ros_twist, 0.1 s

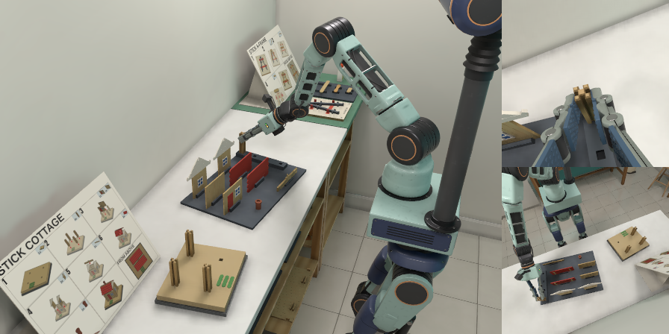R 635 -297 97, 76 -12 -64, -16 -99 0, 17. Base. Camera -7 1289 1023, 31 -79 -53, -93 -36 0

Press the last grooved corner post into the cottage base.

twist: {linear: {x: -0.005, y: 0.001, z: 0.050}, angular: {x: 0.01, y: 0.00, z: 0.04}}
gripper: {position: 0.000}
cmd_vel: {linear: {x: 0.000, y: 0.000}, angular: {z: 0.00}}
